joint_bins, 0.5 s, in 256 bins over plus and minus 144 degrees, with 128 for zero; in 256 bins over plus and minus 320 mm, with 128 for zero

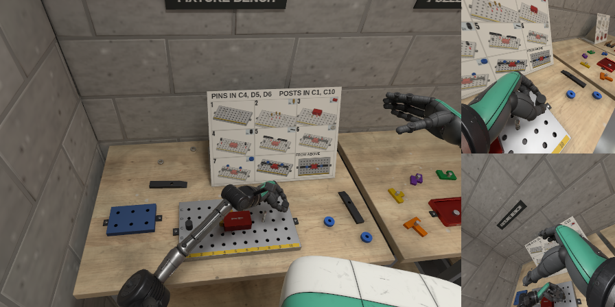R joints 64 59 -19 103 -79 54 -111, 523 -197 505, 12 98 -17, 99 -12 4, 96, tips 15 -12 123, 21 106 124, 4 106 125, -13 107 122, -28 104 102. L joints 43 31 -42 100 59 -53 47, 534 -14 107, -12 -70 -71, -98 17 0, 9, tips 15 -29 124, 15 -62 125, 7 -45 63, -10 -42 56, -22 -41 51. Torso joints 301. Base. Camera -17 164 888, 70 1 -71, 5 -100 4

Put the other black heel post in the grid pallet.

128 128 128 128 128 128 128 255 128 128 128 128 128 128 128 128 128 128 128 128 128 128 128 126 127 126 125 127 132 126 0 128 128 128 128 128 128 128 128 128 128 128 128 128 128 128 128 128 128 128
